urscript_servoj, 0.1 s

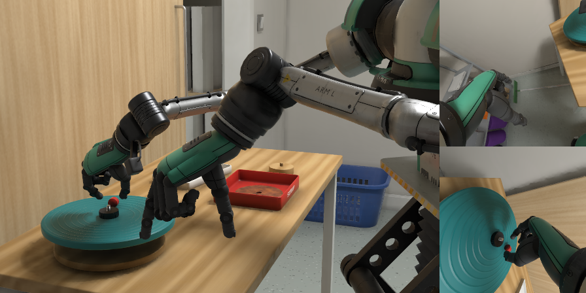R joints 60 33 -67 87 16 -90 42, 580 -224 909, -7 -51 -86, 99 -10 -3, 20, tips 15 21 124, 15 68 125, 6 44 74, -10 40 66, -21 39 59. L joints 61 71 -63 136 46 -77 64, 423 199 1001, 1 0 -100, -100 0 -1, 64, tips 16 7 124, 16 -100 125, 6 -44 74, -10 -40 66, -21 -39 60. Torso joints 307. Base. Camera 416 922 1292, -5 -97 -25, -100 5 -1
servoj([1.0411, 0.5695, -1.1657, 1.5209, 0.2858, -1.5768, 0.7353]) # right
rq_move(202) # right
set_thumb([0.015, 0.021, 0.124]) # right
set_index([0.015, 0.068, 0.125]) # right
set_middle([0.006, 0.044, 0.074]) # right
set_ring([-0.010, 0.040, 0.066]) # right
set_little([-0.021, 0.039, 0.059]) # right
servoj([1.0585, 1.2392, -1.0921, 2.3685, 0.8114, -1.3423, 1.1228]) # left
rq_move(85) # left
set_thumb([0.016, 0.007, 0.124]) # left
set_index([0.016, -0.100, 0.125]) # left
set_middle([0.006, -0.044, 0.074]) # left
set_ring([-0.010, -0.040, 0.066]) # left
set_little([-0.021, -0.039, 0.060]) # left
set_torso([0.307])
set_base([0.000, 0.000, 0.0000])

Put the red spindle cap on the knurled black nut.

servoj([1.0639, 0.5146, -1.2316, 1.4605, 0.2030, -1.6459, 0.7198]) # right
rq_move(217) # right
set_thumb([0.015, 0.026, 0.123]) # right
set_index([0.015, 0.064, 0.124]) # right
set_middle([0.007, 0.044, 0.074]) # right
set_ring([-0.011, 0.040, 0.066]) # right
set_little([-0.020, 0.039, 0.059]) # right
set_thumb([0.015, 0.007, 0.124]) # left
set_base([0.000, 0.000, -0.0002])
